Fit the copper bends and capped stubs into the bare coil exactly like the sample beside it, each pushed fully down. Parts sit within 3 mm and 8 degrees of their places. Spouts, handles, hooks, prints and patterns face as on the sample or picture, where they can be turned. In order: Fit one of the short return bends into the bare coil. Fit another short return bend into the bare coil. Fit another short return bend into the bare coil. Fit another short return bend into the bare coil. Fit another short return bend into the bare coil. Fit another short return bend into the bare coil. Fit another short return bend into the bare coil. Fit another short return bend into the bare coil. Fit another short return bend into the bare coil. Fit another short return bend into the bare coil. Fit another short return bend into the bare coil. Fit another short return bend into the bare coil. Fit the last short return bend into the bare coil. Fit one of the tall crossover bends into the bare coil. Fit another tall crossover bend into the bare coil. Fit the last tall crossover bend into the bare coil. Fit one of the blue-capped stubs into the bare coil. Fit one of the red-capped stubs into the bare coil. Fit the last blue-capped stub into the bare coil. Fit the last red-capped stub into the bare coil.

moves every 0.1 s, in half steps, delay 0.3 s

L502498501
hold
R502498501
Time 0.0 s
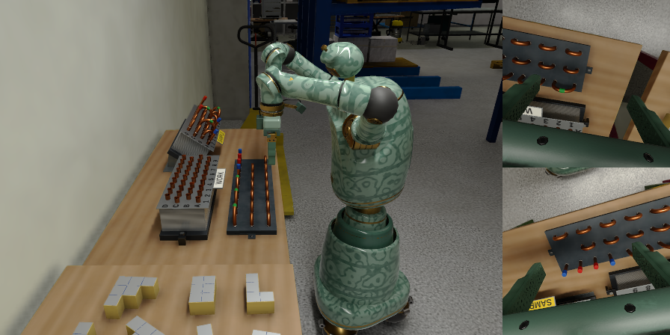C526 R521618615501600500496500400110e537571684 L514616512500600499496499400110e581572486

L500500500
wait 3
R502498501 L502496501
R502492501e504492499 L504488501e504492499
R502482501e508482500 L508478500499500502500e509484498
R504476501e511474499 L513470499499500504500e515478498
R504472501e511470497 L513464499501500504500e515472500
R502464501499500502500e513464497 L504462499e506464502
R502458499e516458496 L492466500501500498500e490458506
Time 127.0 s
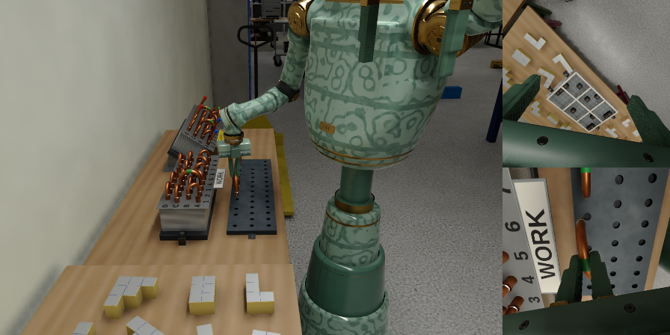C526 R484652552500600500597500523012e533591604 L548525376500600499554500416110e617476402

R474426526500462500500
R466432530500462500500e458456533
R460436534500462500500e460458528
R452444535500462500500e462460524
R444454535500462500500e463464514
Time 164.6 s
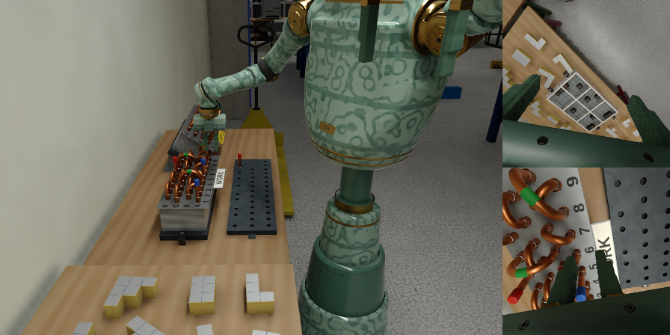C526 R464637572500600499600500500024e515574618 L548525376500600499554500416110e617476402

R535526590e561486526
R535528588e559488520
R535530588e555492513
R533534586502500500500
R533540586
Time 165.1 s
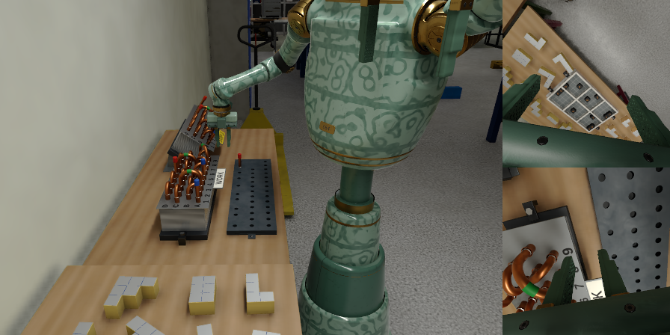C526 R473644596500600500600500500030e532568629 L548525376500600499554500416110e617476402

R531542582
R529548576
R526550568
R519548549
R512540531
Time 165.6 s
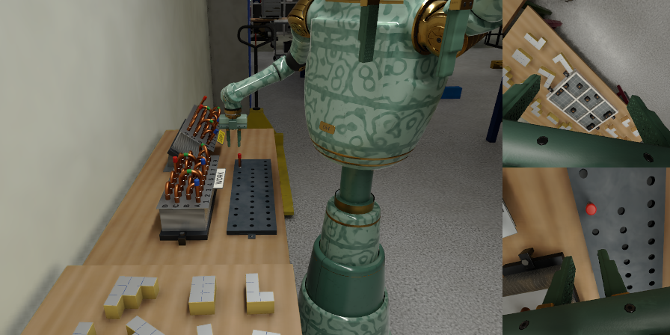C526 R482654620500600500600500500030e545567631 L548525376500600499554500416110e617476402

R507522516
hold
R500500500
hold
R500502500502500500496
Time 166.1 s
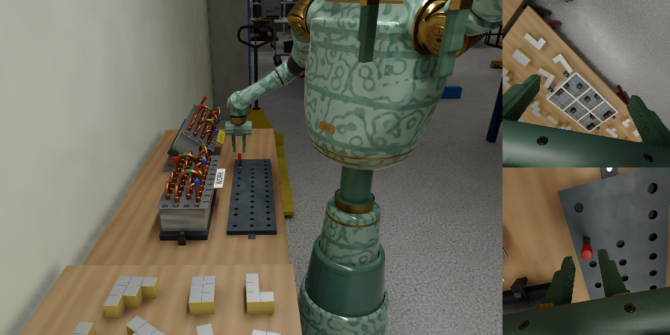C526 R485664630500600500600500500030e546570629 L548525376500600499554500416110e617476402

R500518500
R500534498500500500494
R502532498e493524480
R500522500
R500512500
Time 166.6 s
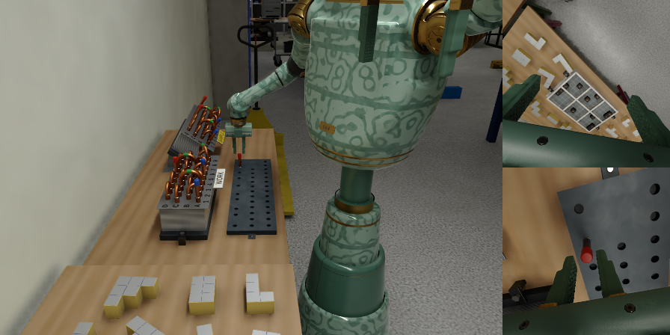C526 R485667630500600501600500500022e546571628 L548525376500600499554500416110e617476402

hold
hold
R500498500500500500478
hold
hold
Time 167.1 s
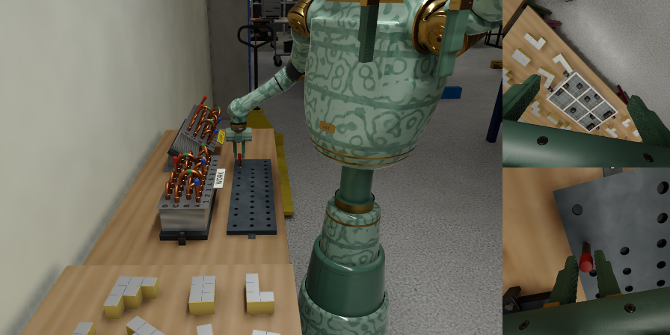C526 R485671630500600501600500500022e544575625 L548525376500600499554500416110e617476402

hold
R500496500
R500476500
R498454500
R488440497
R472432494
